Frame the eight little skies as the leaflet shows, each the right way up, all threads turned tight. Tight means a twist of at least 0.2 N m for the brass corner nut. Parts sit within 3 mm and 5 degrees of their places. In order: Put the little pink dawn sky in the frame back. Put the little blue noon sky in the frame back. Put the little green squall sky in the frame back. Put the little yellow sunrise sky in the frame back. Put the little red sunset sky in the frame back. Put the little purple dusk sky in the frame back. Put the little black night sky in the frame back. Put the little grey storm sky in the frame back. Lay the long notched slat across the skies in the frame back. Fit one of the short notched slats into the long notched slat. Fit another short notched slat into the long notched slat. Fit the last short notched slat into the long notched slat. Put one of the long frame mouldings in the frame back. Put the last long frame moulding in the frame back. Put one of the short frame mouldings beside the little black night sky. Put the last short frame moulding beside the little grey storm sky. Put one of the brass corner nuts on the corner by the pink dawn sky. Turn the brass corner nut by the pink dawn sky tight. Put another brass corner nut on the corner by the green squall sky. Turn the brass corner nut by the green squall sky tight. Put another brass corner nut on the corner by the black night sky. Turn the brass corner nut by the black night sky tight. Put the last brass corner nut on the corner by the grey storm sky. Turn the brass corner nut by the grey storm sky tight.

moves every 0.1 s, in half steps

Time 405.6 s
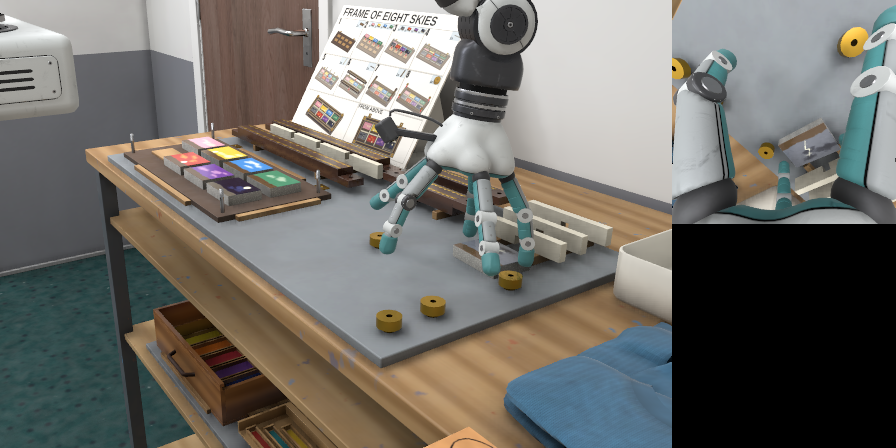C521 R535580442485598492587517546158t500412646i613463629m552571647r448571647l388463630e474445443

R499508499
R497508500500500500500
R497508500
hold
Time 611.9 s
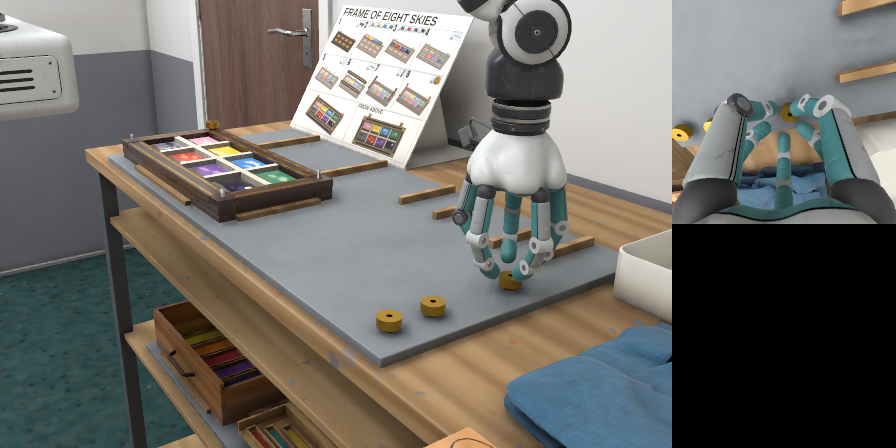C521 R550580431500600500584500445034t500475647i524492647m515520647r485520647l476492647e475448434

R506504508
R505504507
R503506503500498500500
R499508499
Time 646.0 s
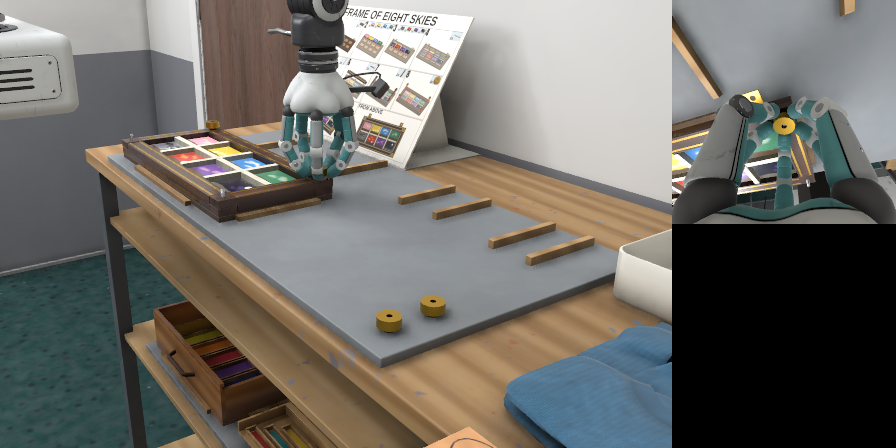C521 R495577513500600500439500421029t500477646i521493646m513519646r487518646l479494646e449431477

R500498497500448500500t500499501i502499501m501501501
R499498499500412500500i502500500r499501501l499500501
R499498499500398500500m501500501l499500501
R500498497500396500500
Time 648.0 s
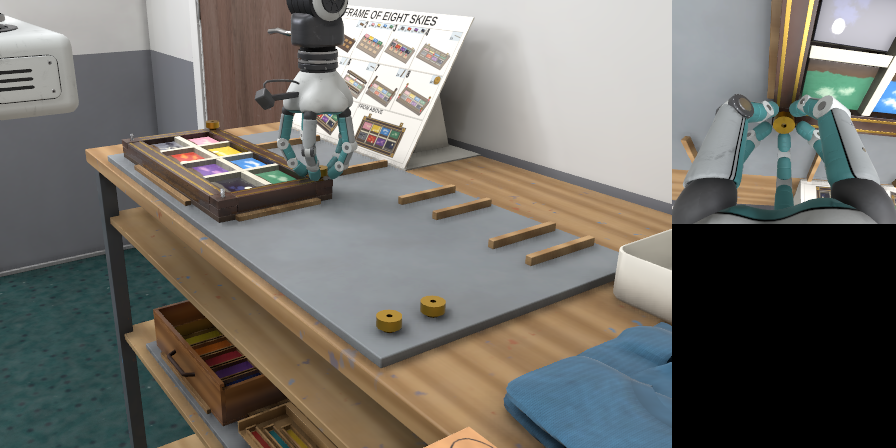C521 R495577513500600500514500599033t500476646i523493646m514520647r486520647l477493647e449431477

R500498497500396500500
R499498499500396500500
R499498499500396500500
R500498497500396500500
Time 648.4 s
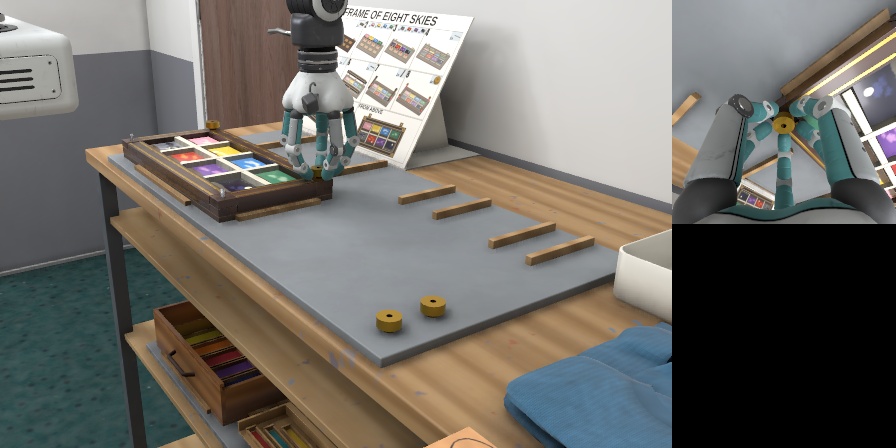C521 R495577513500600500440500580033t500476646i523493646m514520647r486520647l477493647e449431477

R500498497500396500500
R500498497500396500500
R500498497500396500500r500499500l501500500
R500498497501396501500t500504500i497501500m497497500r502496500l504501500
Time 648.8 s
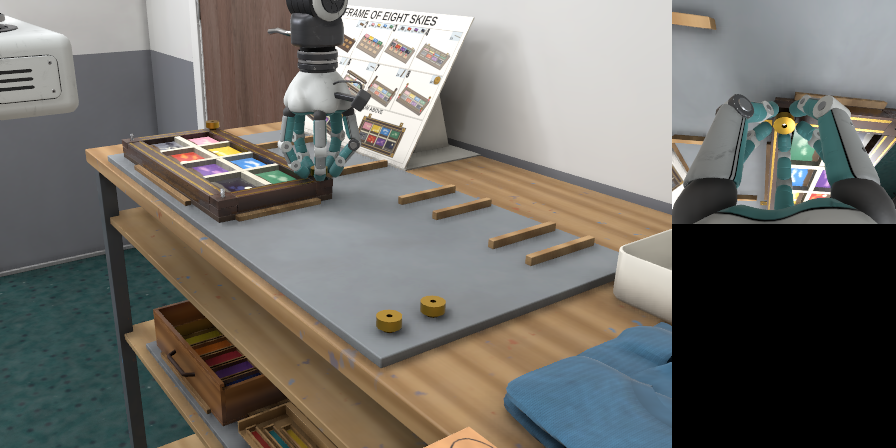C521 R495577513500600499401500515033t500476646i523493646m514520647r486520647l477493647e449431477

R499498499501396501500t500505500i496501500m497496500r503495500l506501500
R500498497500412500500t500505500i496501500m497496500r503495500
R500498497500452500500t500505500i495501500m497495500r504495500l506502500
Rt500505500i495501500m500499499r504495499l501501499
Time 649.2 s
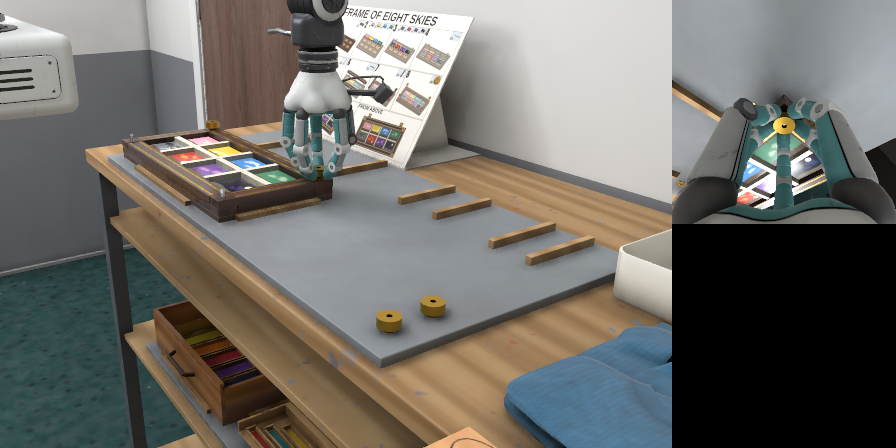C521 R495577513500600500410500457024t500481647i520494647m512517647r488515648l481493647e449431477

Rt500500499i498501500r501500499
R500500497501500499500t500506496i492503495m493491494r507491494l510504494
Rt500513492i482506489m487482488r513483487l520507488
R499498499500500500500t500519489i475508483m483477483r518476481l528509482
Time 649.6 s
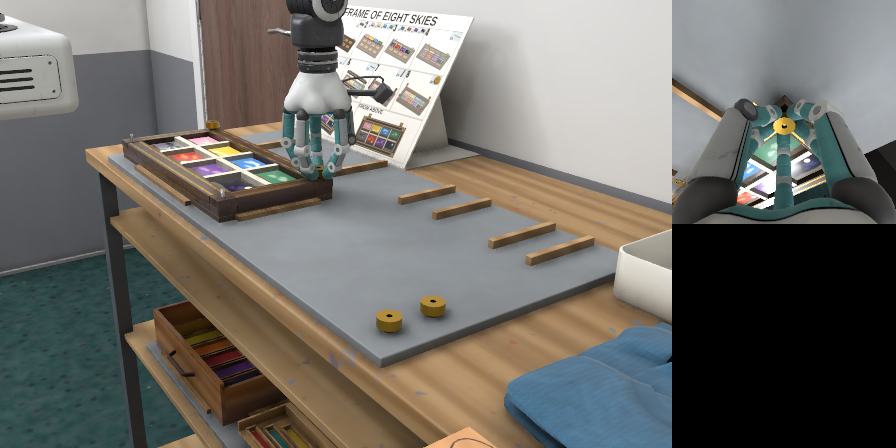C521 R495577513500600500410500456021t500482646i518495646m511515646r489514647l483494646e449431477

hold
Rt500517490i477507485m484480485r516479483l523510485
R500496497t500512494i483504490m487485490r512484489l517508490
hold
R500496497t500512493r512484488l517509489
R500496497m487485489
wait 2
R500496497500542500500
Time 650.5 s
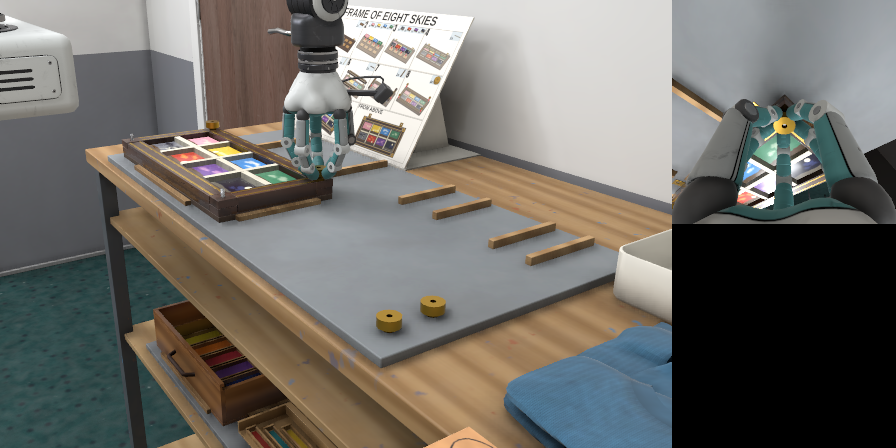C521 R495577513500600500410500456020t500483646i518495646m512515647r489514647l483493646e449431477

R500496497500586500500
R500496497500604500500t500513493i482505489m485485488r513483487l518509489
R500496497501604499500t500515492i479506487m484483486r514481485l521509487
R500496497501604499500t500517490i476506484m482481484r516478482l524510484
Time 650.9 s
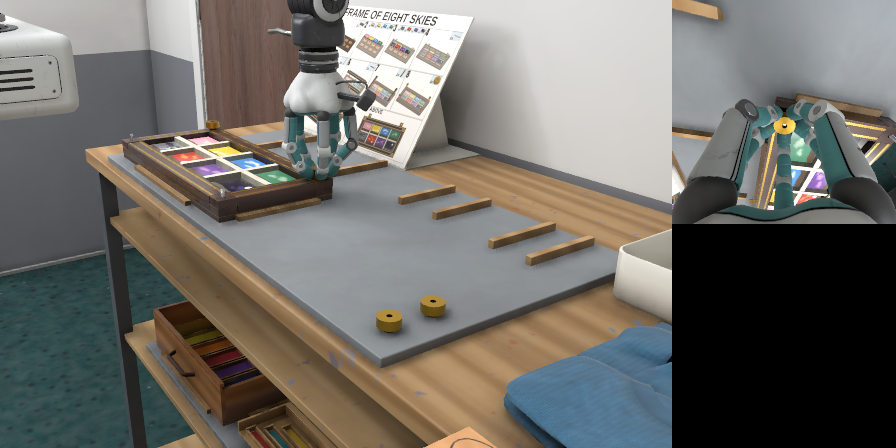C521 R495577513500600500403500525020t500483646i517494646m512515647r490514647l483494646e449431477

R500496497500604500500t500518489i475507483m481480483r516477481l525510483
R499496499500606500500
R499496499500606500500
R499496499500604500500
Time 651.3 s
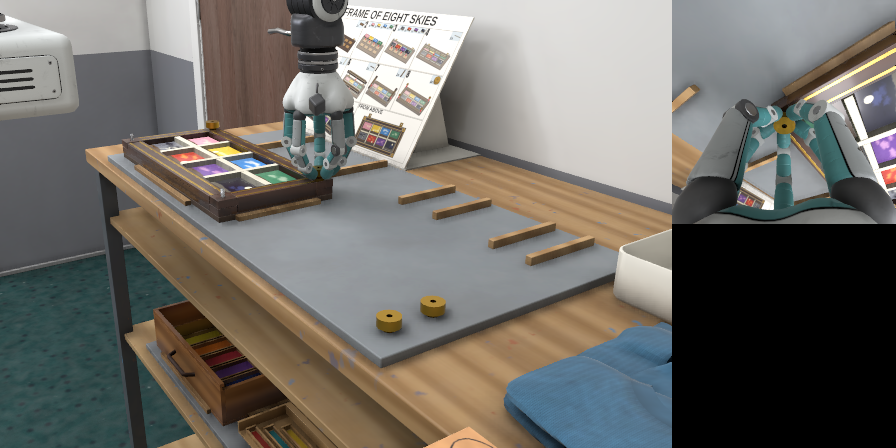C521 R495577513500600500449500586019t500483646i517494646m512514646r489514647l484493646e449431477

R499496499500604500500
R499496499500604500500
R499496499500604500500
R499496499500604500500m481481483r517478482l524512483
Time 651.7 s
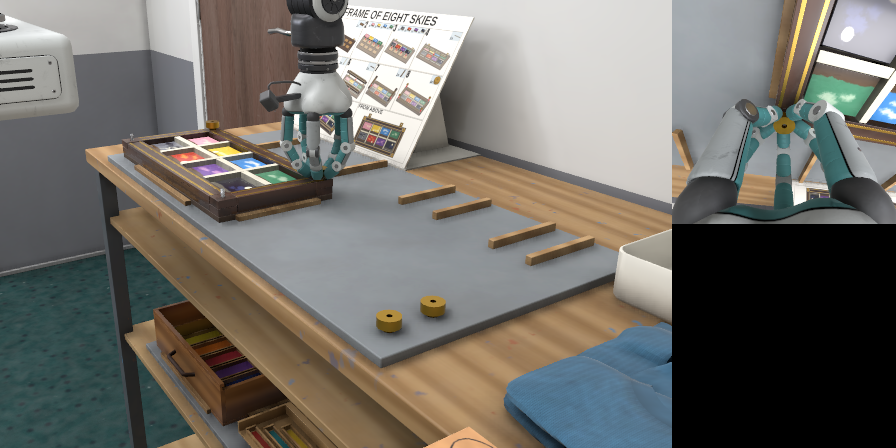C521 R495577513500600500523500597019t500483646i517495646m511514646r489514647l484493646e449431477

R499496499500604500500
R500496500500604500500
R501496499500606500500
R501496499501606499500
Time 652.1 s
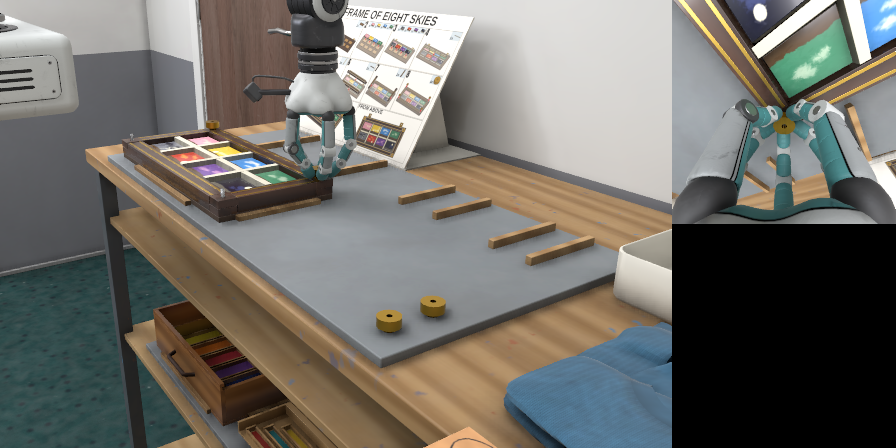C521 R495577513500600500585500552019t500483646i517495646m511514646r489514647l484494646e449431477

R500496500501604499500
R500496500500604500500
R501496499500604500500
R501496499500604500500
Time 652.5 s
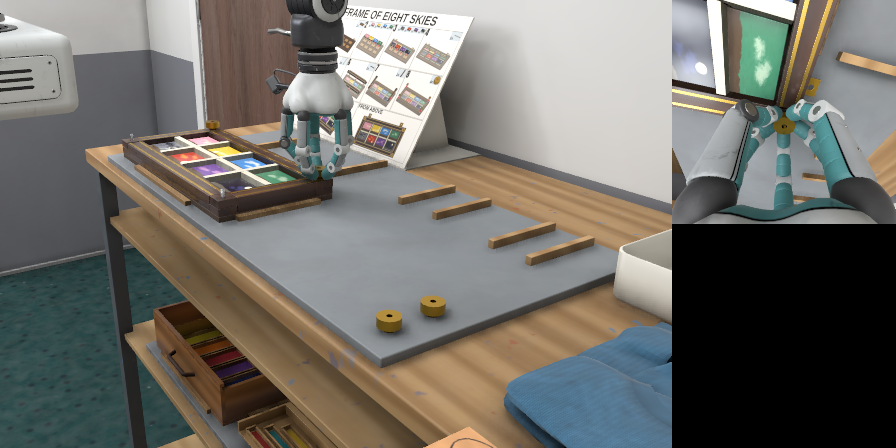C521 R495577513500600499597500478019t500483646i517495646m511514646r489514647l484494646e449431477

R501496499501604499500
R501496499501606499500i476506483m480482483r517477481
R501496499501606499500
R501496499500604500500
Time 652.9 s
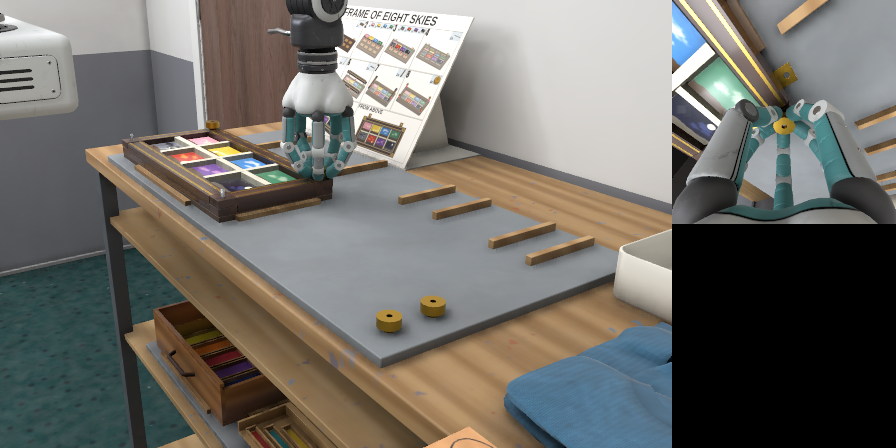C521 R495577513500600500553500415019t500483646i517495645m511515646r489514647l483493646e449431477

R500496497500604500500
R500496497501604499500
R500496497501604499500t500510495i486503492m488489492r510487491l514507492
R500496497500604500500t500501499i498500499m499499499r501499499l501501499
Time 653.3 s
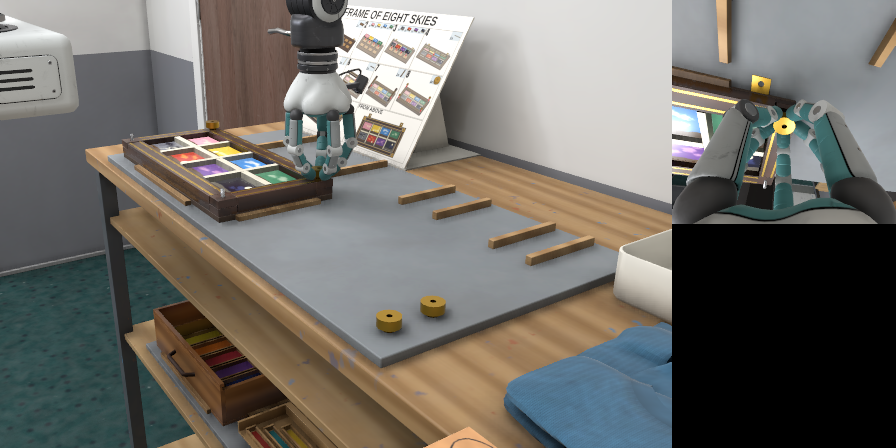C521 R495577513500600500479500402020t500483646i517495646m511515646r489514647l483493647e449431477

R500496497500594500500t500499500i501500500m500501500r500501500l499500500
R500496497500558500500
Rt500499499i500500499m500500499r500500499
Ri501500499m500501499l500500499
